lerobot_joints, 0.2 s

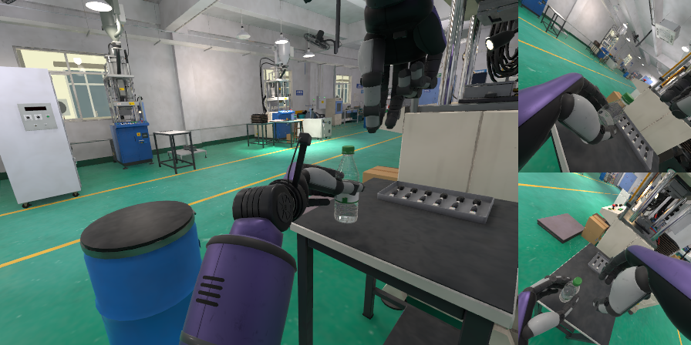R joints 120 -7 -92 75 79 -108 116, 749 129 1117, 3 2 -100, 78 -62 2, 60, tips 26 39 218, 42 125 220, 11 125 220, -17 71 115, -37 68 104. L joints 17 17 -5 121 40 -50 68, 809 184 945, 37 -90 -22, -92 -38 0, 56, tips 26 -40 218, 36 -121 219, 7 -122 219, -22 -121 212, -48 -120 191. Torso joints 359. Camera 175 373 1158, 96 8 -27, 6 -100 -6
{"right_j1.pos": 119.8, "right_j2.pos": -7.4, "right_j3.pos": -91.8, "right_j4.pos": 75.4, "right_j5.pos": 79.0, "right_j6.pos": -108.3, "right_j7.pos": 115.8, "right_grip.pos": 36, "right_thumb_x.pos": 26.1, "right_thumb_y.pos": 39.0, "right_thumb_z.pos": 217.7, "right_index_x.pos": 41.8, "right_index_y.pos": 125.1, "right_index_z.pos": 219.5, "right_middle_x.pos": 11.5, "right_middle_y.pos": 125.1, "right_middle_z.pos": 219.7, "right_ring_x.pos": -17.0, "right_ring_y.pos": 70.6, "right_ring_z.pos": 115.3, "right_little_x.pos": -37.5, "right_little_y.pos": 68.4, "right_little_z.pos": 104.1, "left_j1.pos": 16.6, "left_j2.pos": 16.8, "left_j3.pos": -5.1, "left_j4.pos": 121.0, "left_j5.pos": 39.7, "left_j6.pos": -49.6, "left_j7.pos": 68.1, "left_grip.pos": 33, "left_thumb_x.pos": 25.7, "left_thumb_y.pos": -39.6, "left_thumb_z.pos": 217.6, "left_index_x.pos": 36.4, "left_index_y.pos": -121.4, "left_index_z.pos": 219.2, "left_middle_x.pos": 7.1, "left_middle_y.pos": -122.2, "left_middle_z.pos": 219.3, "left_ring_x.pos": -21.7, "left_ring_y.pos": -121.1, "left_ring_z.pos": 212.3, "left_little_x.pos": -47.8, "left_little_y.pos": -120.2, "left_little_z.pos": 190.9, "t1.pos": 359.3}

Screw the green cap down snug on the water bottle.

{"right_j1.pos": 122.4, "right_j2.pos": -4.3, "right_j3.pos": -92.1, "right_j4.pos": 81.9, "right_j5.pos": 84.4, "right_j6.pos": -109.6, "right_j7.pos": 118.8, "right_grip.pos": 36, "right_thumb_x.pos": 26.1, "right_thumb_y.pos": 38.9, "right_thumb_z.pos": 217.7, "right_index_x.pos": 41.8, "right_index_y.pos": 125.1, "right_index_z.pos": 220.0, "right_middle_x.pos": 11.5, "right_middle_y.pos": 125.2, "right_middle_z.pos": 219.6, "right_ring_x.pos": -17.1, "right_ring_y.pos": 70.9, "right_ring_z.pos": 115.4, "right_little_x.pos": -37.1, "right_little_y.pos": 68.4, "right_little_z.pos": 104.1, "left_j1.pos": 18.5, "left_j2.pos": 20.3, "left_j3.pos": -2.7, "left_j4.pos": 120.4, "left_j5.pos": 44.5, "left_j6.pos": -51.0, "left_j7.pos": 67.9, "left_grip.pos": 24, "left_thumb_x.pos": 26.7, "left_thumb_y.pos": -61.9, "left_thumb_z.pos": 213.2, "left_index_x.pos": 36.6, "left_index_y.pos": -109.2, "left_index_z.pos": 216.5, "left_middle_x.pos": 7.3, "left_middle_y.pos": -116.0, "left_middle_z.pos": 217.6, "left_ring_x.pos": -21.5, "left_ring_y.pos": -118.6, "left_ring_z.pos": 211.8, "left_little_x.pos": -47.7, "left_little_y.pos": -120.0, "left_little_z.pos": 190.9, "t1.pos": 358.8}
